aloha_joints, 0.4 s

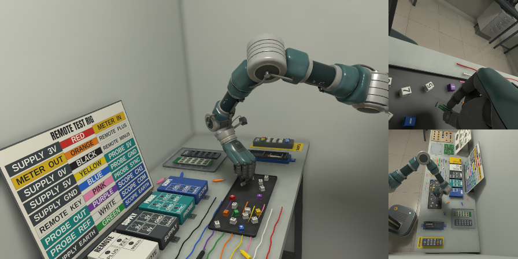R joints 120 32 117 99 58 82 -9, 238 -489 51, 1 -2 -100, 21 98 -2, 0, tips 15 37 125, 16 57 126, 6 44 71, -10 41 62, -22 40 57. Torso joints 631. Base. Camera 1039 26 561, -70 -64 -32, -64 76 -10
[2.092, 0.556, 2.041, 1.722, 1.005, 1.435, -0.159, 0.00, 0.015, 0.037, 0.125, 0.016, 0.057, 0.126, 0.006, 0.044, 0.071, -0.010, 0.041, 0.062, -0.022, 0.040, 0.057, 0.631, 0.000, 0.000, 0.000]

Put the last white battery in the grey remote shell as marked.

[2.233, 0.742, 1.735, 1.863, 1.089, 1.497, -0.248, 0.00, 0.015, 0.042, 0.124, 0.017, 0.052, 0.125, 0.006, 0.044, 0.071, -0.010, 0.041, 0.062, -0.021, 0.040, 0.057, 0.631, 0.000, 0.000, -0.001]
